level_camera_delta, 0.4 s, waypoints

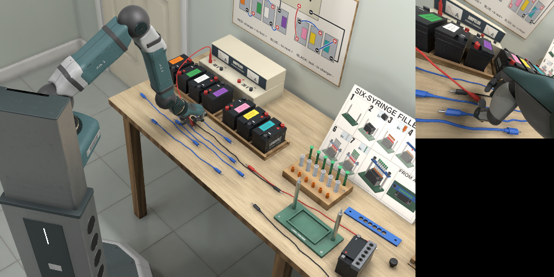R -34 1422 1608, -5 97 22, 95 -3 32, 12, tips 17 28 106, 17 66 107, 6 44 74. Base. Camera 2226, 1 68 73, 100 -2 0

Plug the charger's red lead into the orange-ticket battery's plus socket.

R500504499500500500499t500500500i500500500m500500499 B500500500
